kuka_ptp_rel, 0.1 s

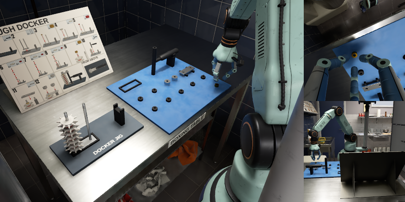R joints 55 27 104 8 45 -92, 271 -399 61, 0 0 -100, 85 52 0, 28, tips 0 -22 147, 19 11 147, -19 11 147. Torso joints 283. Base. Camera -13 423 598, 47 -60 -65, -76 -64 4

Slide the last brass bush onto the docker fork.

PTP_REL {A1 -0.02, A2 0.27, A3 0.05, A4 0.05, A5 -0.32, A6 -0.04}
GRIP(27.4)
